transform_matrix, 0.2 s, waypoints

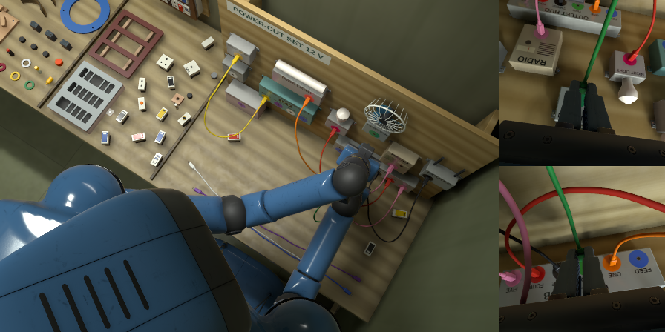R 569 -197 92, 59 0 -80, 1 100 0, 10. L 570 -166 335, 65 -1 -76, 2 100 0, 10. Base. Camera 92 -121 1530, 23 15 -96, 53 -85 -1
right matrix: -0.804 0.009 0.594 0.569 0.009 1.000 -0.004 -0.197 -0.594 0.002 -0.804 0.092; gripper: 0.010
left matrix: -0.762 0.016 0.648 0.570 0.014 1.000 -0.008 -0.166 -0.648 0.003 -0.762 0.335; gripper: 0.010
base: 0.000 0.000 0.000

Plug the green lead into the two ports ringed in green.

right matrix: -0.800 0.015 0.600 0.587 0.012 1.000 -0.009 -0.198 -0.600 0.000 -0.800 0.092; gripper: 0.000
left matrix: -0.762 0.007 0.647 0.588 0.007 1.000 -0.004 -0.166 -0.647 0.001 -0.762 0.335; gripper: 0.000
base: 0.000 0.000 0.001
